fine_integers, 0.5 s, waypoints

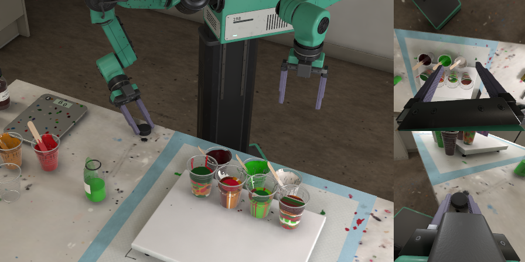R 155 -374 15, 85 23 -47, 27 -96 1, 39. L 496 -58 287, 0 0 -100, 55 84 0, 80. Camera 1638 -747 1264, -72 26 -64, 33 94 2
15539,-37404,1496,-25589,-3506,-15406,3942,49553,-5785,28711,-9000,-30098,-1,8000

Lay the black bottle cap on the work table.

15615,-37348,1510,-25567,-3490,-15397,6317,49531,-5802,28702,-8999,-30093,-12,8000
